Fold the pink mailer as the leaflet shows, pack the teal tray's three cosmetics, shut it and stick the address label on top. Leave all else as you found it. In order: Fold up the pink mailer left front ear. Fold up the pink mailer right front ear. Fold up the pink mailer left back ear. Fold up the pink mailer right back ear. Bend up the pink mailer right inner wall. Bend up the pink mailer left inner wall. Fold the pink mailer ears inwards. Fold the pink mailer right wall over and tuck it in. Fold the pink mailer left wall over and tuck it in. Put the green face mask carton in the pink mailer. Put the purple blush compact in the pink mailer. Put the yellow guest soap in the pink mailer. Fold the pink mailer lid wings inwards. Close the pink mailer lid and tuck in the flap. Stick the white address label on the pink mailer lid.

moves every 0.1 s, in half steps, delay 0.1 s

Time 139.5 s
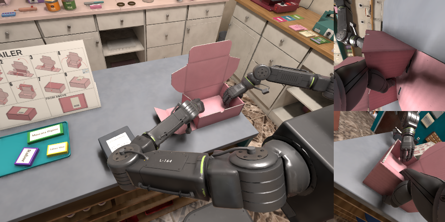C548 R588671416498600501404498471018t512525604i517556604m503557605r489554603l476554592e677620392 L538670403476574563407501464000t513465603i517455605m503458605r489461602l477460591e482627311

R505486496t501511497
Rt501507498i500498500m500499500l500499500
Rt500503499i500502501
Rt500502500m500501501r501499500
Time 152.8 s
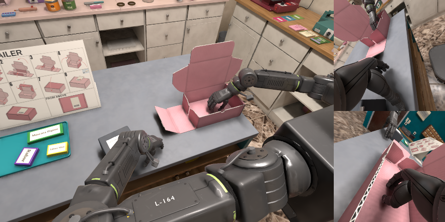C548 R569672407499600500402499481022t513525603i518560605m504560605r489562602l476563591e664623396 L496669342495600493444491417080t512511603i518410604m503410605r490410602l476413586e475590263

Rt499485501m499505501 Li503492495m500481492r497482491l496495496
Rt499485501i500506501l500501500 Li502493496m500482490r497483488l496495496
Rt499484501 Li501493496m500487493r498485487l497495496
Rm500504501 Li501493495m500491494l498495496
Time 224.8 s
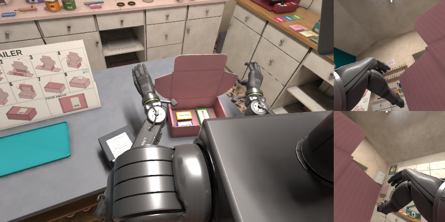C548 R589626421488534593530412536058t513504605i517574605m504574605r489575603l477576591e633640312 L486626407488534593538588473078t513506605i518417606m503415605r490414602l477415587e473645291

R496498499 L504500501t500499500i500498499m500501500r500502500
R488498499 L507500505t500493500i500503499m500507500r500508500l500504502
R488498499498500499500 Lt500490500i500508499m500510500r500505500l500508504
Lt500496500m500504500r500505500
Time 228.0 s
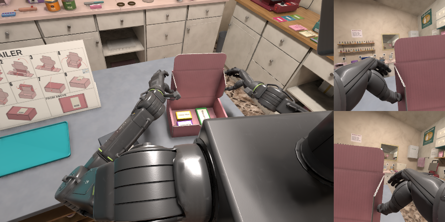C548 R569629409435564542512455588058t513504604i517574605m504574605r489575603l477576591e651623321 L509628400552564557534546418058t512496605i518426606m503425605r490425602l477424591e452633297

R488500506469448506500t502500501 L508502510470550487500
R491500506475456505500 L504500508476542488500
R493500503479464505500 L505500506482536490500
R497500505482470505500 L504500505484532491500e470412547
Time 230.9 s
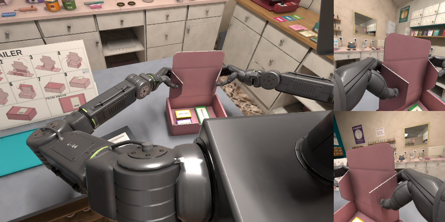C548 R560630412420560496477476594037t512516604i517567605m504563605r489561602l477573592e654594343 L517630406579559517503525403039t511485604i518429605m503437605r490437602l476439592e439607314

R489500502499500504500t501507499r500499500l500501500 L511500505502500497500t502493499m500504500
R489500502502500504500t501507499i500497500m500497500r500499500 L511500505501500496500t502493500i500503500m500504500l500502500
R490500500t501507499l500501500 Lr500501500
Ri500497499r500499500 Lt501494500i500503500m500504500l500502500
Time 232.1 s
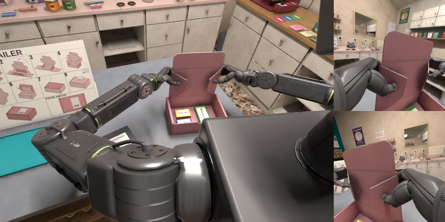C548 R558630413418558496478475594017t513527603i518558605m504555605r489556601l477575592e652597343 L519630407580557518503525403017t513473603i517440605m504446605r490442602l477443592e440609316

Rt500511496i500492498m500494498 Lt500490497i500504499m500507498l500503500
Rt501511496i500492498m500494498r500498500 L501500498t501489497i500505499m500507498
Rt501510497 Lm500507498r500501500
Rt501509497i499493498m500495498 Lt501490497i500505500m500507498l500502500
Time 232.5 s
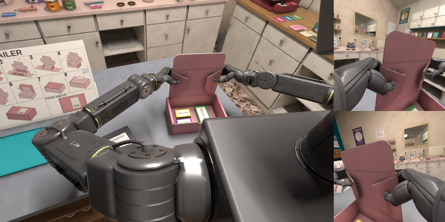C548 R557630413418558496478475594007t513533602i518554604m503551604r490555602l477575592e652597343 L519630407580557518503525403007t513467602i518445604m504449604r490443601l477445592e441609316

Rt500509497i499492498m500494499r500498500 Lt500490496i500505499m500507497l500502500
Rt500510497i499491498 Lt500489496i500506498m500508497r500501500l500503500
Rt501511496m500494498r500498499l500499500 Lt500488495i500506498m500508497
Rt501513494i500490497m501493497r500498499 Lt500486494i500506498m501508497r500501500l500502500
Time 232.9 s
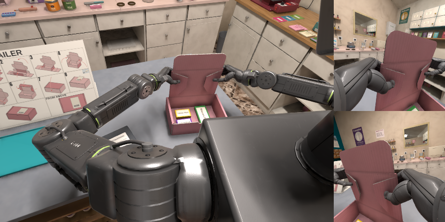C548 R558630413418558496478475594003t513535602i517551604m503549604r490553602l477575592e652597343 L519630407580557518503525403003t513465602i518448603m503452604r490444601l477448592e441609316

Rt501515493i500489496m501492497 Lt501485494i499507498m501509497r500501500
Rt501516493i500488496 Lt501484493i499508498m501509496r500502500
Rt501514494i500490496 Lt500486494i500507498m500508497
Rt500506498i500496499m500497499l500501500 Lt500494498i500503499m500504499r500499500
Rt500499500i499500500m500501500r500501500 Lt500501500i500499500m500499500l500499500
Ri499501500r500502500l500502500 Lt500501500i500498500r500497500l500498500
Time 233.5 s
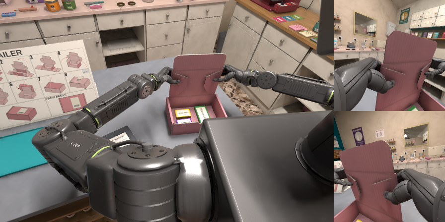C548 R558630413418558496478475594003t513535602i518552604m504549604r490551601l477571593e652597343 L519630407580557518503525403003t513466603i517448604m504452605r490446601l477450592e441609316

Rt500498500i500502500m500502500r500503500l500502499 Lt500501500i500498500m500498500r500497500l500497500
Rt500498500i500502500m500502500r500503500l500503499 Lt500502500i500498500m500498500r500497500l500497500
Rt500495500i500504500m500505500r500505500l500505499 Lt499505500i500496500m500495500r500495500l500495500
Rt499485501i500512500m500513500r500510501l499511496 Lt499516501i500487501m500487500r500490501l500489500
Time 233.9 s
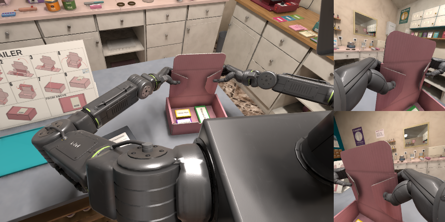C548 R558630413418558496478475594010t513531603i517555605m504552605r490554601l478572593e652597343 L519630407580557518503525403010t513469603i517445604m504448605r490442601l477446592e441608316

Rt499479501i500516500m500516500r500511501l499512495 Lt499521501i500481501m500482499r500489501l500487500
Rt500479500i500515499m500511500r500508501 Lt500521500i500486501m499489500r500493500l500490500
Rt500484499i500504500m500504500l500503499 Lt500515499i500496500m499496500r500499500
Rt500491500i500496501r500502500l500499500 Lt500509499i500504500l500498500
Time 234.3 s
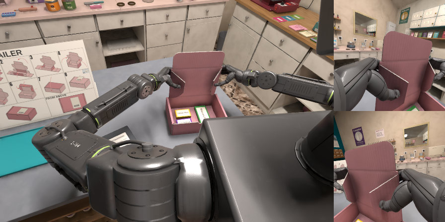C548 R558630413418558496478475594048t512509604i517572604m504567605r490566602l476584588e652597343 L519630407580557518503525403049t512492604i517427605m503432605r490431602l477433592e441609316

Rl500497501 Lt500504500i500505500m500501500
Rt501500500l500497501 Lt501500500i500505500
Rt501503501l500499501 Lt501497501
Rt501505501l500499500 Lt501495501
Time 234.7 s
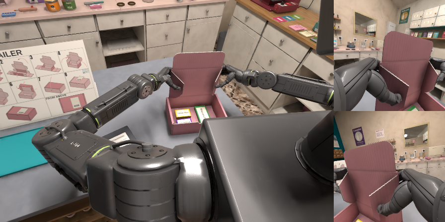C548 R558630413418558496478475594051t512503604i517567606m504567605r490567602l477579590e652597343 L519630407580557517503525403051t512497603i517433605m503433605r490433602l477432592e441609316

Rt501506501l500499500 Lt501494501
Rt501507500l500498501 Lt501493500
Rt501502500i500499499r500499500l500496502 Lt501497500i500501500r500501500
Rt500507500i500495499m500498500r500494500l500489501 Lt500492500i500504500m500502500r500506500l500505500
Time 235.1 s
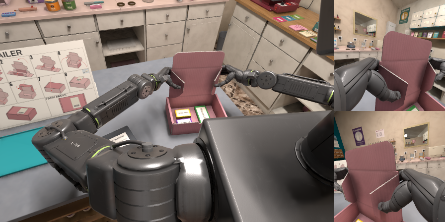C548 R558630413418558496478475594046t513508604i517567606m504567605r490567602l477578591e652597343 L519630407580557517503525403046t513492604i517434605m503433605r490433602l477432592e441609316

Rt500507500i500494500m500497500r500493500l500485501 Lt500492500i500506500m500503500l500506500
Rt500508500i500496500 Lt500492500m500503500r500506500l500506500
R499498494t500507499i500496500m500497500r500496500l500494499 L501498496t500493500i500504500m500504500r500505500l500505500
R499498494499502497500t500506499i500496499m500496500r500496500l500496500 L502498494501498503500t500493499i500504499m500504500r500505500l500504500
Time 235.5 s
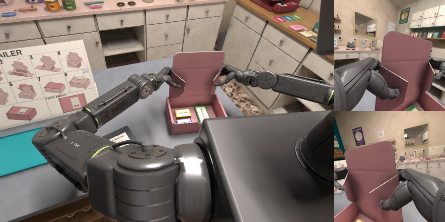C548 R558630413418558496478475594038t513513605i517562605m504564605r490560602l477562592e652597343 L519630407580557517503525403036t513486604i517438605m503436605r490439602l476438592e441608316

R500498493t501506499i500495499r500496500l500496500 L500498493i500504499r500504500l500504500
R503496492501500496500m500497500r500497500l500496500 L498498492499498504500t500497500m500503500r500504500l500504500
R506496492501500496500t500502500i500496500r500497500e504496498 L494498491498500503500i500503500
R511496491499500494500t500501500i500497500l500498500 L491498489497500505500i500503500
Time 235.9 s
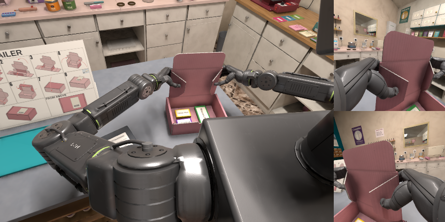C548 R558630412419559496478475594031t513517604i517559605m504560605r490556602l477557592e653594344 L519630407579559518504525403030t512483604i517440605m503440605r490445602l476443592e441609315

R514496490499502494500t500501500i500497500m500499500r500498500l500498500 L486496488498500506500t500498500i500504500m500501500r500502500l501502500
R518494491499502494500t500502500i500497500m500498500 L482494487498500506500m500502500
R522494493500502493500t500501500r500499500 L479494488498498506500r500502500l500502500
R528494495500502493500r500498500l500499500 L475494487498498506500r500502500
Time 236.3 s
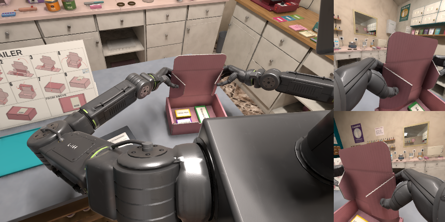C548 R561630412421561497478477595029t513516604i518558605m504558605r490554602l477555592e654593343 L516630405577561517503523403028t512483605i517442605m503442605r490447602l477445592e439608314

R532492496498500492500l500498500 L467494487497498508500
R541490497498500492500 L459492486497500508500
R550488498498500492500t500501500i500498500r500499500 L451490486497500508500t500498500i500502500m500501500r500501500l500502500
R558488501498502492500i500504500m499503500r500504500l500505500 L440486488497500508500t500499500i500497500m500497500r500496500l500497500e471456482
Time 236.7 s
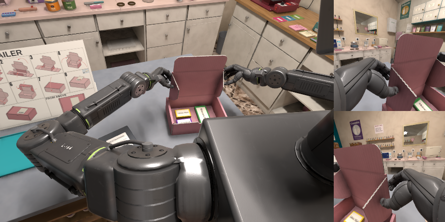C548 R566629412424565497477478595028t513517604i518557605m504558605r490552602l477553592e657591340 L510629403574565517503522402026t512482604i517443605m503443605r490449602l476446592e436605312

R563484507498502492500t500495501i500510500m499509501r500513500l500513500 L435486489497500508500t500505500i500490500m500492500r500487500l500487500e470456480
R550458513499504494500t500495500r500513500l500514500 L451498476511514512500t500507500i500490500m500490500r500489500l500486500
R530428516498504496500t500496500m500505500r500510500 L474518457528534519500r500489500l501489499
R513400516498508496500 L492534441543550525500m500497500e496536456
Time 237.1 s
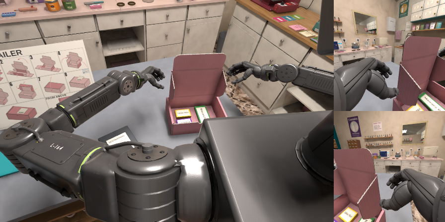C548 R576625413427568497478480595040t513513604i518566605m503566606r490564602l477566592e661589337 L502628401571569515498524403039t512486605i517434605m503435605r490438602l476434592e431598308

R501386516498508496500 L502544431554560528500
R490386515499510497500l500501500 L504546425561564528500
R474394509498508499500 L505546423563568529500
R449412504498508499500 L505546423563568529500
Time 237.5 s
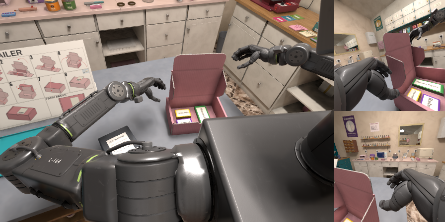C548 R576608416428569500482481597042t513512604i518567605m503566605r490567602l477569592e662582337 L501635390564575514463547420042t512488605i517433605m503433605r490433602l477431591e431606300

R425430496e466474542 L506548424561568528500
R402448491500506500500e456480550 L510550429555562526500
R389458484e443482558 L517550441546552522500
R383462482500504500500 L526548459531536514500
